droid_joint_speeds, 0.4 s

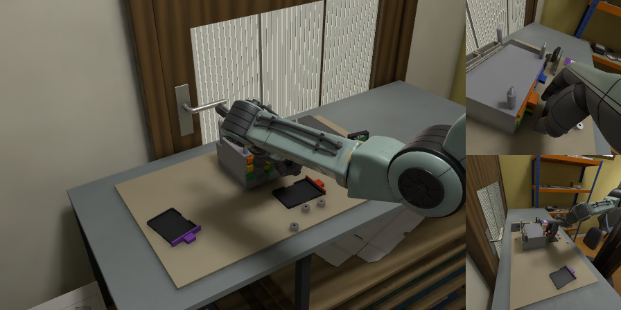R joints -30 28 62 -41 -85 116, 691 183 62, 33 7 -94, 22 -98 0, 26, tips 20 25 149, 20 88 150, 8 53 87, -13 49 78. Torso joints 828. Base. Camera -113 491 654, 82 -22 -53, -29 -95 -6

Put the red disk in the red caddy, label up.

[0.39, -0.32, 0.52, 0.01, -0.02, -0.29, 0.70, 0.000, 0.000, 0.000, 0.000, 0.000, 0.000, -0.002, 0.000, 0.003, 0.000, 0.000, 0.000, 0.000, 0.000, 0.000, 0.000]
